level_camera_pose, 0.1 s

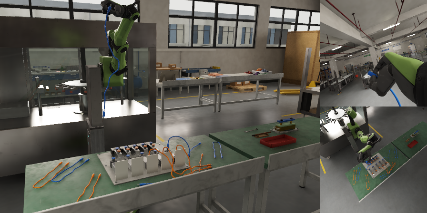R -253 -147 1312, -6 40 -91, -85 -50 -16, 0, tips 19 37 106, 19 56 108, 6 45 62, -10 44 55. Base. Camera 1629, 0 24 97, 100 -1 0
R437463578494540409415450484000t500500500i500500500m500500500r500500500 B500500500

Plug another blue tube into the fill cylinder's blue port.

R435463577494541409415451483000t503525482i507474476 B504500496
